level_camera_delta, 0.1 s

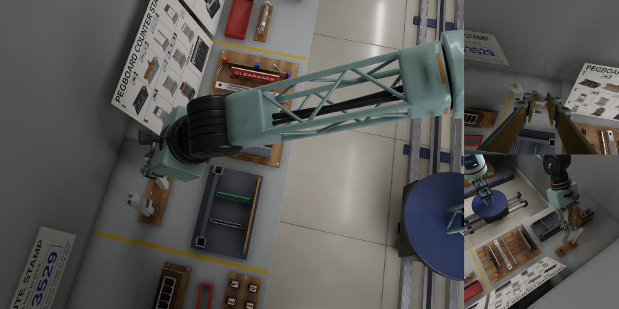R -191 821 255, -48 87 10, 20 0 98, 28. Camera 1096, 0 95 32, 100 0 0

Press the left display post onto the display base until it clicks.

R528497457500501498472
